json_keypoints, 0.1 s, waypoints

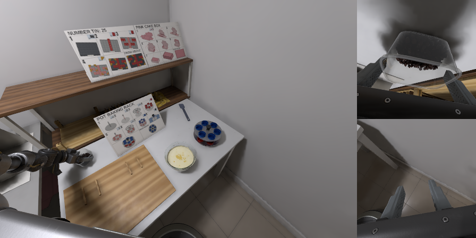R 354 -719 994, 56 0 -83, 0 -100 0, 46. L 455 702 789, 55 -12 -83, 21 98 0, 110. Base. Head 9 43. Camera 132 13 1523, 72 11 -68, 15 -99 0
{"right": {"points": [286.7, -719.6, 1093.4, 354.3, -686.3, 994.4, 354.3, -752.3, 994.1]}, "left": {"points": [388.5, 715.7, 887.7, 468.4, 765.3, 788.8, 441.1, 638.2, 788.4]}, "base": [0.0, 0.0, 0.000], "head": [0.155, 0.752]}

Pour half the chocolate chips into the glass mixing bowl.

{"right": {"points": [287.2, -720.0, 1093.7, 354.2, -686.6, 994.2, 354.1, -752.6, 993.9]}, "left": {"points": [388.8, 716.0, 888.7, 469.2, 764.9, 789.8, 440.5, 638.1, 789.2]}, "base": [0.6, 0.0, 0.001], "head": [0.152, 0.753]}
